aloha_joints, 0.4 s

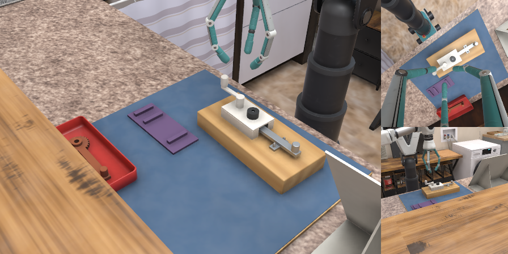R joints 84 22 -80 129 89 -99 79, 394 44 196, 1 1 -100, 89 45 2, 50, tips 0 -31 199, 27 16 199, -27 16 199. Torso joints 488. Camera 927 555 636, -47 -60 -64, -78 63 -1
[1.460, 0.391, -1.397, 2.246, 1.553, -1.735, 1.377, 0.29, 0.000, -0.031, 0.199, 0.027, 0.016, 0.199, -0.027, 0.016, 0.199, 0.488]

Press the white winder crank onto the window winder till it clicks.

done
